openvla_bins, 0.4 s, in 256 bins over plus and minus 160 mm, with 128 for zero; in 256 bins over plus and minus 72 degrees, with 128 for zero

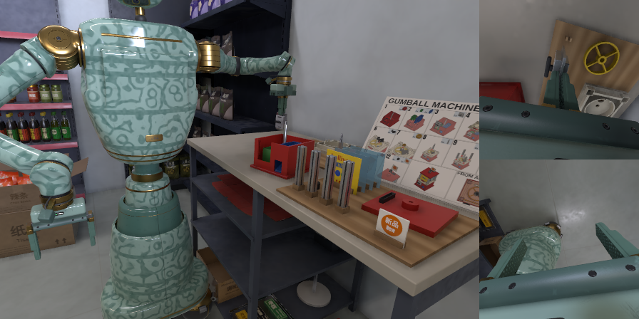R -448 226 714, -3 96 29, -86 13 -50, 110. L 189 -212 1237, -2 96 29, 86 -13 49, 3. Base. Camera 1143, 3 -96 -29

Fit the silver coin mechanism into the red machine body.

128 128 128 128 128 128 255 109 124 61 127 122 126 0 128 128 128
